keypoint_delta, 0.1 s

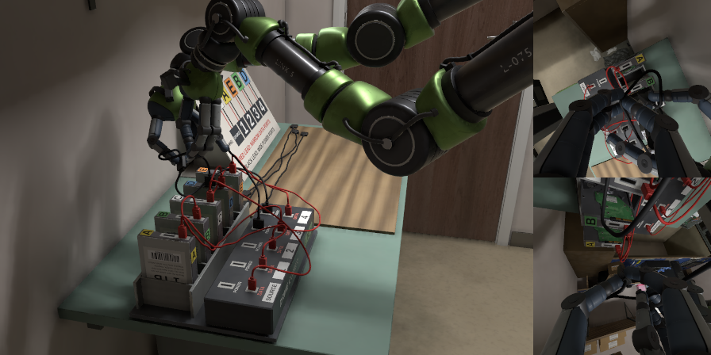R -168 416 975, 16 65 -74, 99 -9 12, 38, tips 0 -7 142, 12 11 143, -12 86 140. L -132 386 944, -14 96 -26, -69 9 71, 0, tips 0 7 146, 12 -6 147, -12 -4 147. Base. Camera 690, -1 43 90, 100 2 0

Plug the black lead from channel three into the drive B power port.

R500500500515499502486501498t500504498i499494498m500500500 L500500500497500504503500497t500489495i500510496m500507497 B500500500
